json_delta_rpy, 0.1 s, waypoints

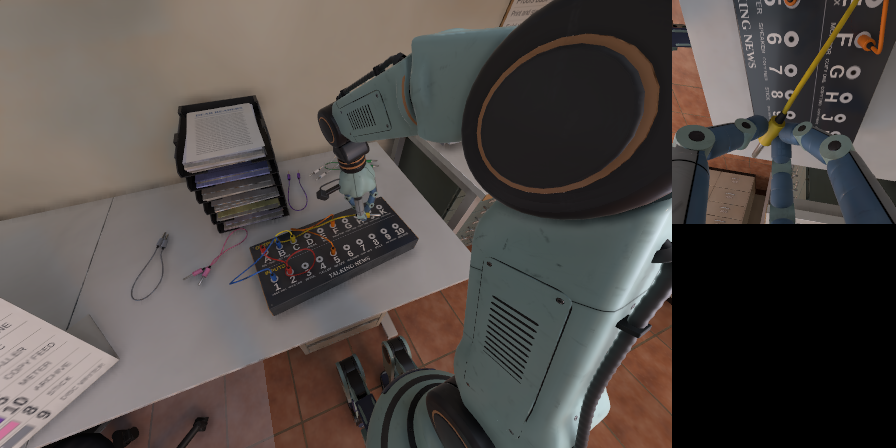R 410 -24 940, -9 -22 -97, 92 -39 1, 7, tips 0 -24 146, 5 1 147, -6 1 147. Base. Camera 53 184 1394, 58 -21 -79, -34 -94 0

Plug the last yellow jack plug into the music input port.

{"arm": {"position": {"x": -1.3, "y": 10.6, "z": 34.3}, "rotation": {"roll": 3.4, "pitch": 5.8, "yaw": 4.5}, "grip": 0.07, "thumb": {"thumb_x": 0.0, "thumb_y": 8.7, "thumb_z": -3.0}, "index": {"index_x": -15.9, "index_y": -7.0, "index_z": -10.0}, "middle": {"middle_x": 16.0, "middle_y": -6.0, "middle_z": -10.0}}, "base": {"forward": 0.0, "left": 1.1, "turn_left": 0.0}}
